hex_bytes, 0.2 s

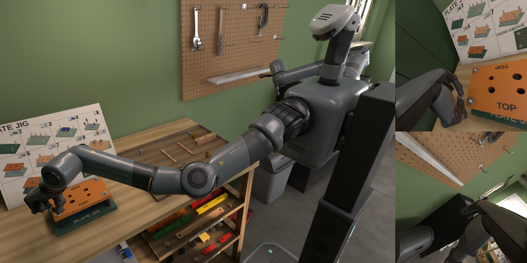R 485 473 1393, 30 93 21, 27 -29 92, 96, tips 17 -13 122, 29 106 123, 6 107 125, -18 107 121. L -442 590 539, -1 100 0, 97 1 -23, 1, tips 17 -33 107, 25 -58 108, 6 -44 65, -13 -41 58. Base. Camera 687, 1 49 87, 100 -1 0

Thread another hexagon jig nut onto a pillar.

8157E58568008008000008008008008008008008008008008008008007FE80085B800800800FFF800800800800800800800800800800800800800800800
